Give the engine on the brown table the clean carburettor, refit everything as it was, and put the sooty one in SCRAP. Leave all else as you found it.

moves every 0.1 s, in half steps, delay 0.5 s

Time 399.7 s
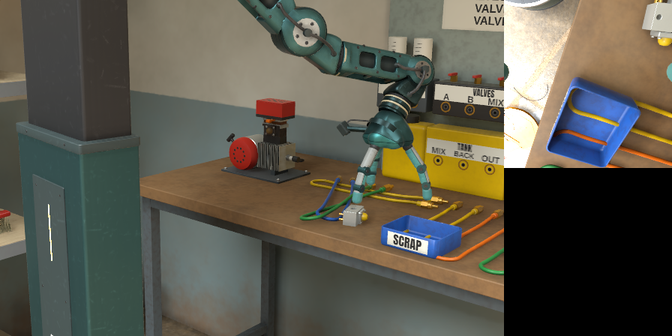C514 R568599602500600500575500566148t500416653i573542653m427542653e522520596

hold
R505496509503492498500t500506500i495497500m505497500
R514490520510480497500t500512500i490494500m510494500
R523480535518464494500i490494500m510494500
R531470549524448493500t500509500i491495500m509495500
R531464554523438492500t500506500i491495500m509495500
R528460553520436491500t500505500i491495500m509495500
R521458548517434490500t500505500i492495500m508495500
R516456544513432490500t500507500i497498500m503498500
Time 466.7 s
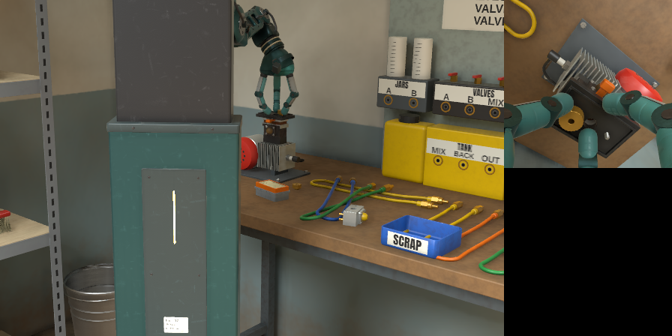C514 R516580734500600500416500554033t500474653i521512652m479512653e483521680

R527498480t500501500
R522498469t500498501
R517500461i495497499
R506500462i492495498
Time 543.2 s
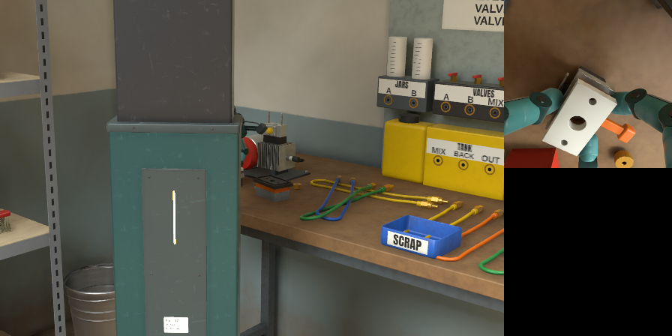C514 R484618706500600500432500426042t500466652i524514651m477513651e467545629

R502446503i497493498m504493498
R505418504i497493498m504493498
R510400510500498500500i497492498m504492498
R517394518i497492498m503492498
R529396530i497492498m503492498
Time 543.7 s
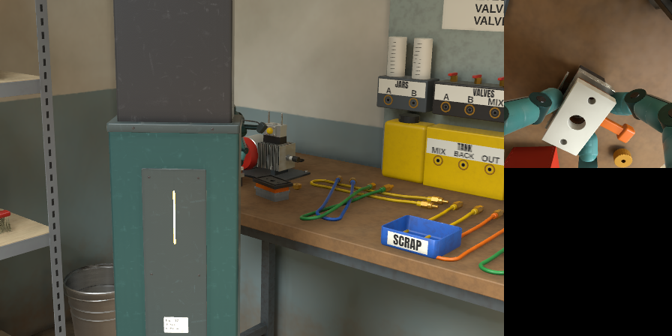C514 R484617706500600500433500426042t500466652i523513650m477513651e467545629

R540404542498498501500i498492498m503492498
R552416555i498492498m503492498
R562430564500498500500i498492498m502492498
R570450570499496498500i498492498m502492498
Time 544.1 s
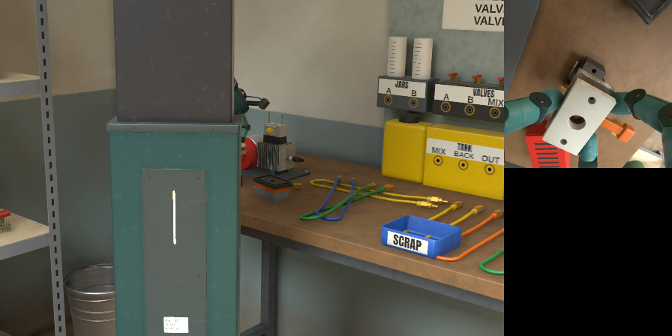C514 R485602707500600500433500426042t500466652i523513651m477513651e467545628

R573464575t500514496i499492498m502492498
R572480574i499492498m502491498
R564496567i499492498m502491498
R544516544i499492499m502491498
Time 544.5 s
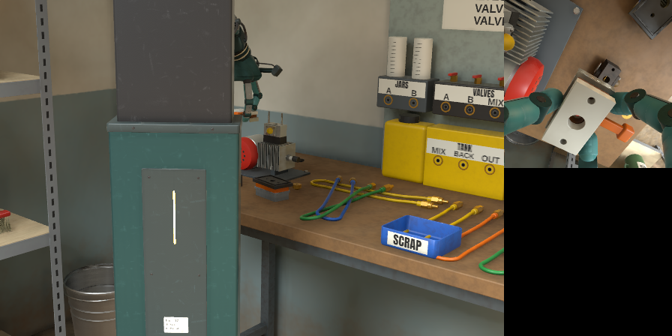C514 R495580717500600500434500425042t500466652i523513651m477513651e470543640

R522528522i499492499m502491498
R506522506i499492499m502491498
Ri498491498m501491498
Ri498491498m501491498
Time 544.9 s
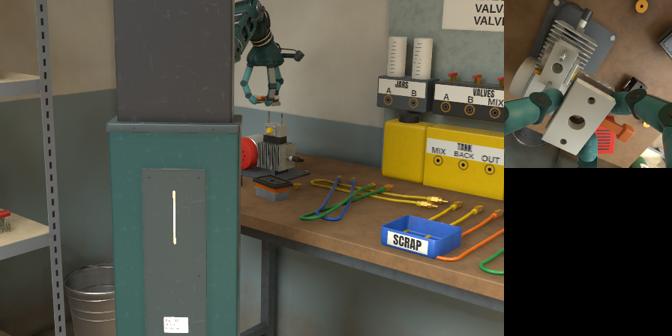C514 R510573732500600499435499424042t500466652i524514651m477513651e478537658

Ri498491498m501491498
Ri498491498m502491498
Ri498491498m502491498
R500506500502498499500i498491498m502491498
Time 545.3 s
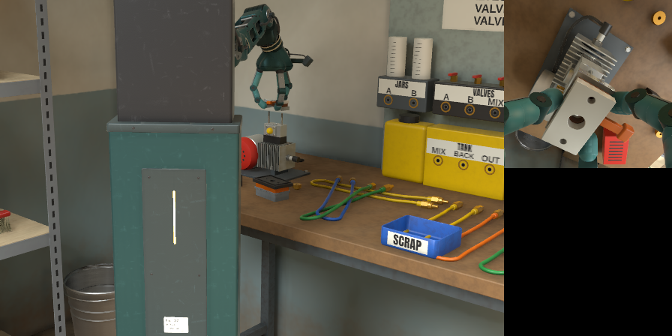C514 R514577737500600499435500424042t500466652i524514651m477513651e481533663

R499514498502496496500i498491498m502491498
R499518498i498491498m502491498
R497516499i498491498m502491498
R500514500i498491498m502491498
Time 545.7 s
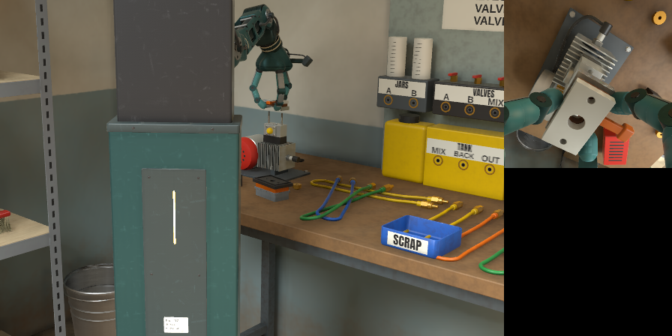C514 R514577737500600500435500424042t500466652i524514651m477513651e481534663

R500514500t500514495i498492498m502491498
R501510502i498492498m502491498
Ri498492498m502491498
Ri498492498m502491498
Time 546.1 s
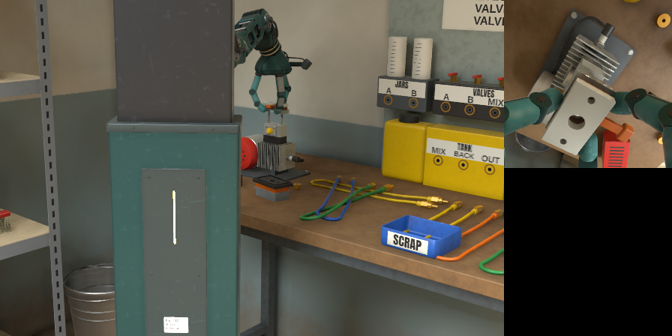C514 R514580737502600501436502423042t500466652i524514651m477513651e480534662

R500498500i498492498m502491498
Ri498492498m502491498
R500506500i498492498m502491498
R500520500i498492498m502491498
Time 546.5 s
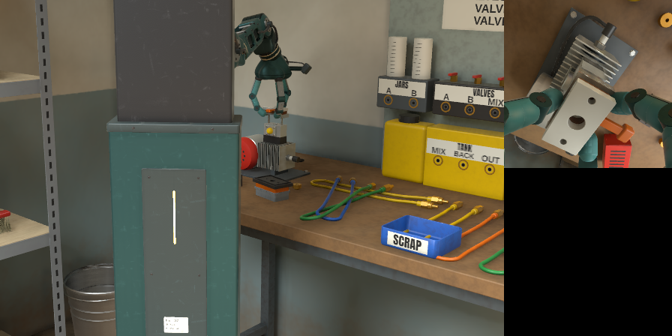C514 R514583737502600500436502423042t500466652i524514651m477513651e480535661

R500528500500498500500i498492498m502491498
R500528500i498492498m502491498
R502522499i499492498m501491498
R502516499i498492498m501491498
R501510502i498492498m502491498
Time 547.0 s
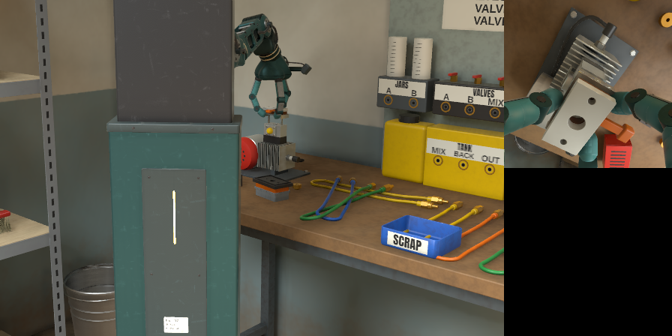C514 R514584737502600501436502423042t500466652i524514651m477513651e480535661

Ri498492498m502491498
Ri498492498m502491498
Ri498491498m502491498
Ri498492498m502491498
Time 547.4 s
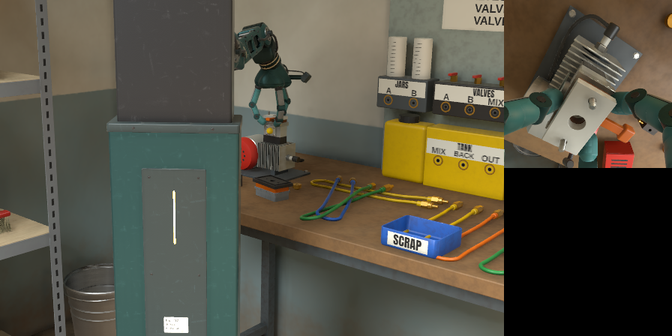C514 R514589737502600501437502422042t500466652i524514651m477513651e480535661

Rt500507498i499496499m501496499
R500500500t500499500i499500500m501500500
R500498500i501500500m499501500
Rt500499500i501501500m498501500
R501490502t500499500i502501500m498501500
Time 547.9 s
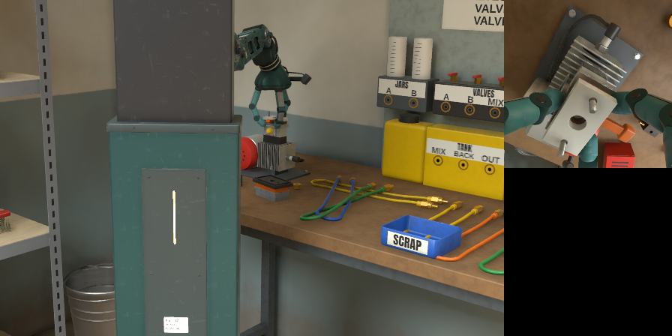C514 R514590737502600501437502422043t500466652i524514651m477514651e480535661

R501470502t500498500i503502500m497502500
R500452500t500492500i510506501m489506501
R500444500t500487500i518510501m484509501
R499446491500502500500t500486500i518510501m483510501
R499452475500506500500t500491500i511507501
R501468449498522501500
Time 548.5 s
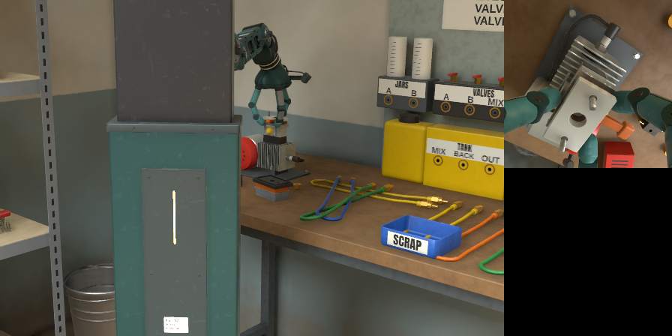C514 R514588737502600501437502422047t500464652i526515651m475515651e480535661

R501486421498542501500
R501498405498558501500
R501502402498568501500
R502506407498574501500
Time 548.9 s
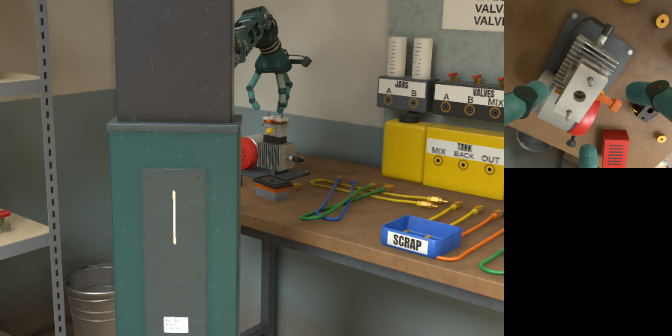C514 R514577736502600501436503423081t500450652i543525652m459523652e480535661

R503512408498574501500
R502520411498574501500
R503528413498574501500
R502540416498576501500
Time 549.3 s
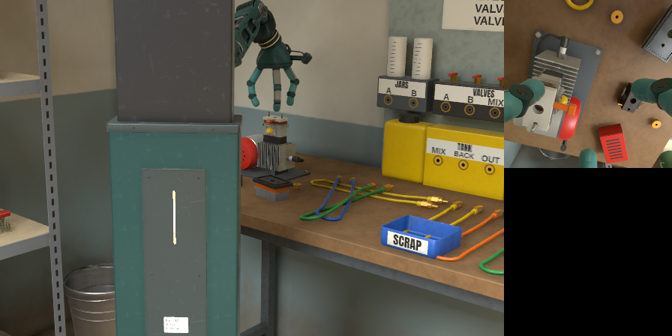C514 R514574722502600501419502442087t500448652i545526653m456526652e478539653

R500552424498576501500
R500566436498574501500
R502576448498574501500
R503584461500570500500
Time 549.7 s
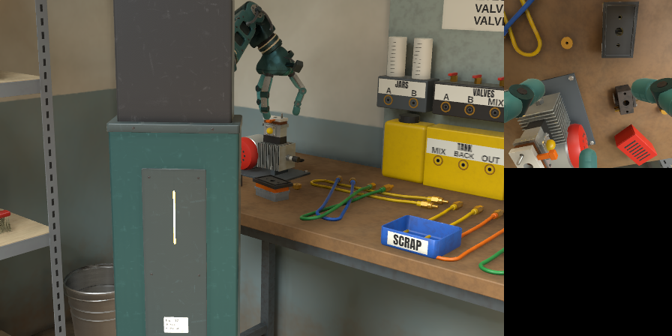C514 R515577701501600500400501498087t500448652i545526653m456526652e475542643

R500594472500562500500
R499590482500544500500
R499570491500524500500
R501542497500510500500
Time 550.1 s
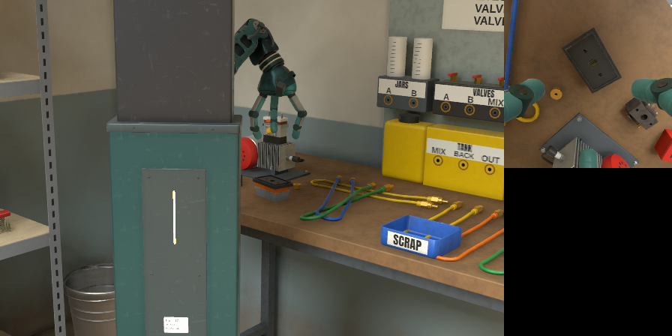C514 R515588685500600500413500550087t500448652i545526653m456526652e473544636

R500518500
hold
hold
R500510500t500503500i498499500m503499500
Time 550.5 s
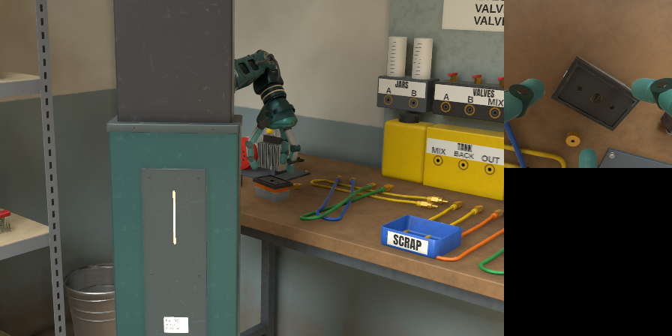C514 R515607680500600500439500579087t500448652i545526653m456526652e474544636

R498520501t500505500i496498500m504497500
R498526501t500505500
R501524502t500505500i496498500m504498500
R500516500t500505500i496497500m504498500
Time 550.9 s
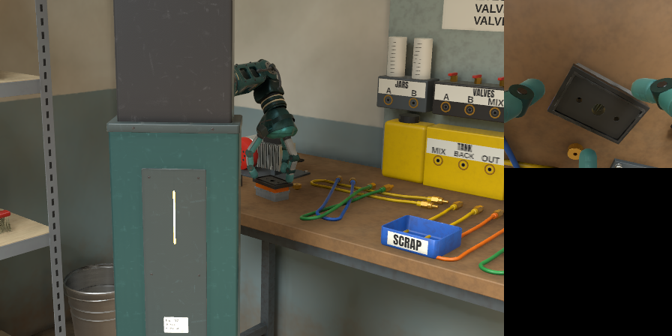C514 R515611680500600500441500581087t500448652i545526653m456526652e474544636

Rt500505500i496497500m504498500
Rt500505500i496497500m504498500
Rt500505500i495497500m504498500
Rt500505500i495497500m504498500
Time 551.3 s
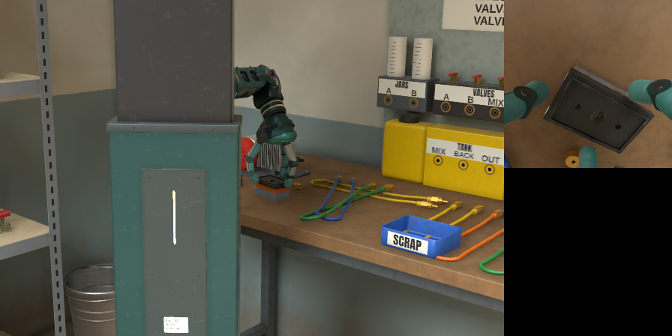C514 R515615680500600500441500581079t500453652i542524653m459524652e474543637

Rt500505500i495497500m504498500
Rt500503499i496498499m504498499
Rt500506498i491495497m510494497
Rt500510497i485492496m515491496
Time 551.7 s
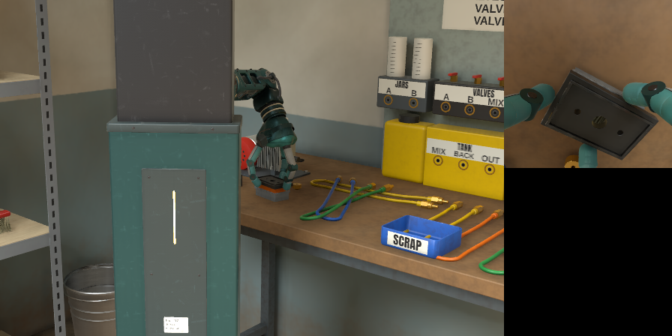C514 R515616680500600500441500581069t500458653i538522653m463521652e475543637

Ri485492496
hold
hold
R500488500
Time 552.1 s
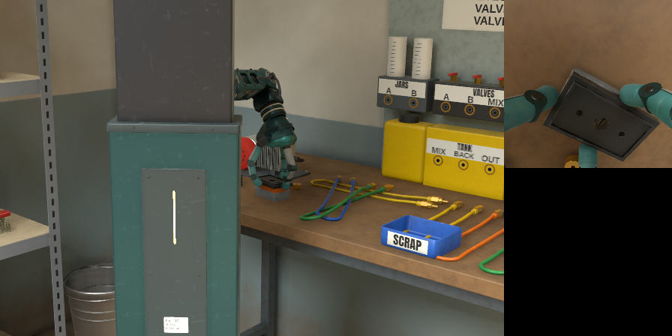C514 R515616680500600500441500581064t500461653i536521653m464521652e475543637

R500472500
R501444502504500495500
R501420506511498491500
R499402514523494480500
R498396524532492472500
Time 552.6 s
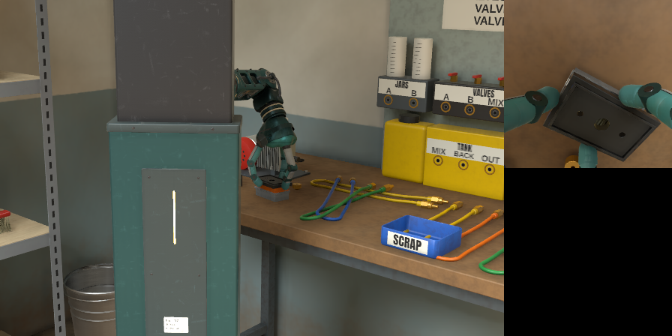C514 R515616680500600500441500581062t500463652i535520652m465520652e475543637

R499398542530490476500
R501408562522488485500
R506424582514486492500i485493496m515492496
R506440595509488495500i485493496m515492496
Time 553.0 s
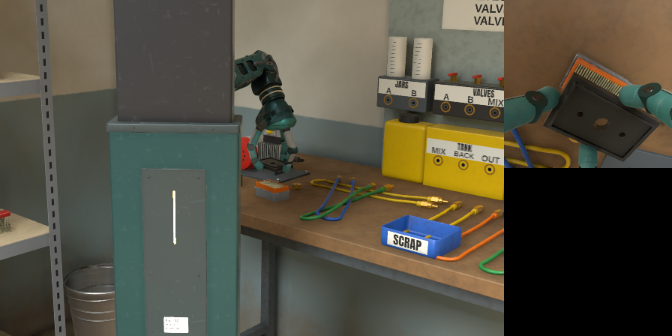C514 R515603681504600506440498580062t500463652i535520652m465520652e473544634

R506458607502488499500i485493496m515493496
R506472612496488505500i485493496m515493496
R507484613487488510500i485493496m515493496
R507492613479488512500i485493496m515493496
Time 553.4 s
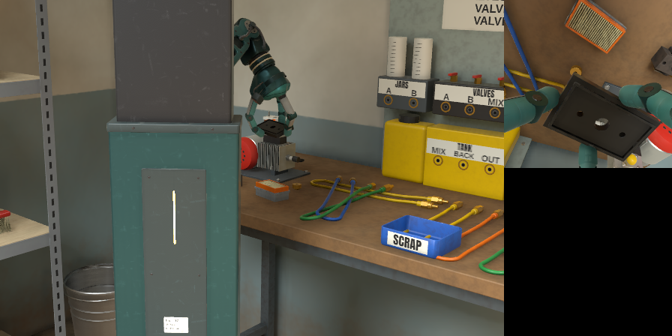C514 R515582691518595525433493574062t500463652i535520652m465520652e470545630

R507496597476490514500i485493496m515493496
R505500578473494513500i485493496m515493496
R504506563475498512500i485494496m515493496
R503516545480498509500i485494496m515493496
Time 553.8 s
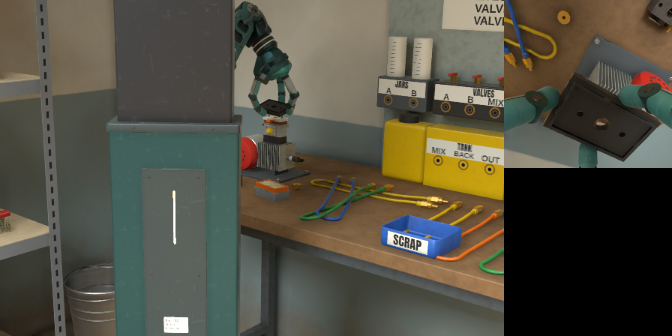C514 R517575714515595526427492568062t500463652i535520652m465520652e475541648

R501526522488498507500i485494496m515493496
R500522507495500503500i485494496m515493496
Ri485494496m515493496
R499500498500500500500i485494496m515493496
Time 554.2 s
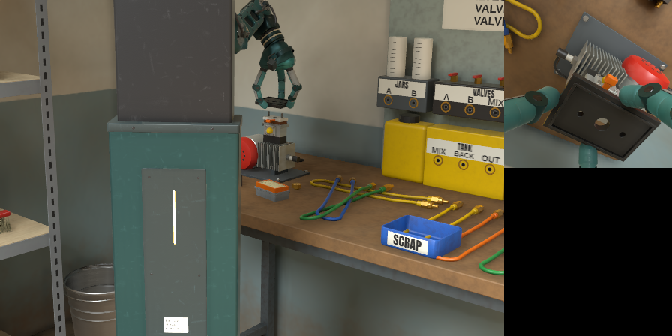C514 R518574733504600508424498565062t500463652i535520652m465520652e482526674

Ri485494496m515493496
R502500499i485494496m515493496
R503506498500498500500i484494496m515493496
R504510495501496502500i484494496m515493496
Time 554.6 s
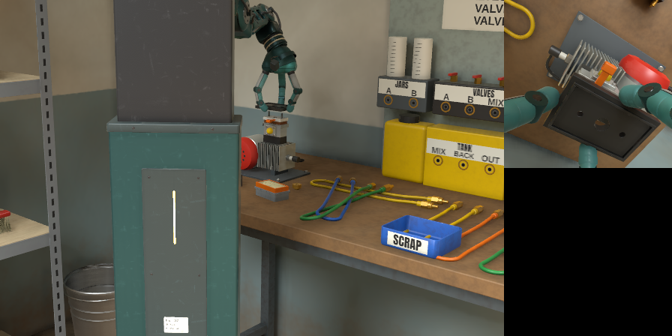C514 R518578737500600500424500565062t500463652i535520652m465520652e486515686

R502512496i484494496m515493496
R501510497i484494496m515493496
R500508500i484494496m515493496
R500508500i484495496m515493496
